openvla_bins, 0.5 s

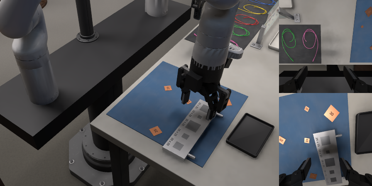R 147 32 766, -4 76 65, 70 49 -52, 72. L 202 -261 947, 0 73 69, -58 56 -59, 85. Camera 604, 0 -73 -69

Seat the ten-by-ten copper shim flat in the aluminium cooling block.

151 86 167 117 160 182 43 128 128 128 128 128 128 255
